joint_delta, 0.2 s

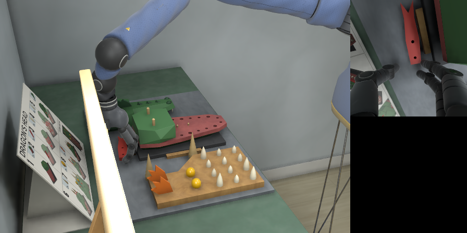R joints 106 12 -122 70 -70 26 -20, 930 -57 40, -4 0 -100, -97 22 4, 46, tips 0 -34 177, 15 39 179, -15 32 179. Torso joints 631. Base. Camera 869 1090 809, -10 -87 -49, -99 13 -3

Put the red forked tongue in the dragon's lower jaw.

R492492501468498502510497t500500500i500494499m500500500 B500500500
